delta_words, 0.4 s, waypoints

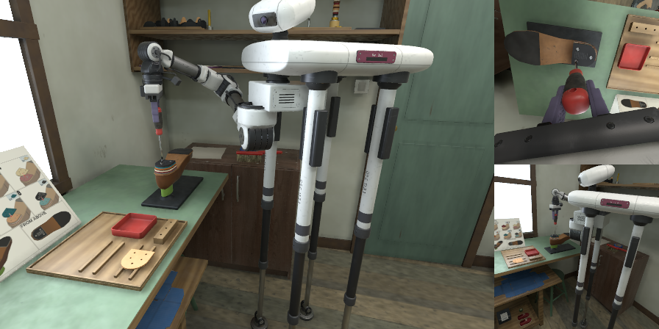R -329 194 1007, -1 100 1, 18 1 -98, 31. Base. Camera 521, 1 35 94, 100 -2 0

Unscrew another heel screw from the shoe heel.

R right 1 up 8 away 4 cw 51 close 10 B500500500
